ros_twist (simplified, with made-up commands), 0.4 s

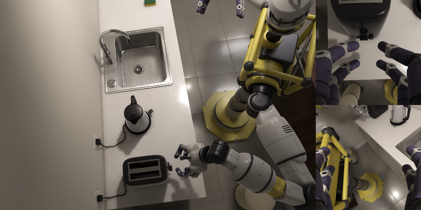R 391 -51 471, -10 79 -60, 95 -9 -29, 202, tips 29 -117 235, 29 116 235, -29 116 235, -29 -116 235. L 316 788 161, 40 20 -89, 43 -90 -1, 49, tips 29 37 235, 29 -37 235, -29 -38 235, -29 37 235. Camera 316 952 1527, 18 -31 -93, -93 -36 -6

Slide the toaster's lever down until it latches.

right_twist: {linear: {x: 0.000, y: 0.000, z: 0.000}, angular: {x: 0.00, y: 0.00, z: 0.00}}
right_gripper: {position: 0.202}
right_thumb: {thumb_x: 0.000, thumb_y: 0.000, thumb_z: 0.000}
right_index: {index_x: 0.000, index_y: 0.000, index_z: 0.000}
right_middle: {middle_x: 0.000, middle_y: 0.000, middle_z: 0.000}
right_ring: {ring_x: 0.000, ring_y: 0.000, ring_z: 0.000}
left_twist: {linear: {x: -0.080, y: -0.106, z: 0.131}, angular: {x: -0.01, y: 0.01, z: -0.17}}
left_gripper: {position: 0.050}
left_thumb: {thumb_x: 0.000, thumb_y: 0.000, thumb_z: 0.000}
left_index: {index_x: 0.000, index_y: 0.000, index_z: 0.000}
left_middle: {middle_x: 0.000, middle_y: 0.000, middle_z: 0.000}
left_ring: {ring_x: 0.000, ring_y: 0.000, ring_z: 0.000}
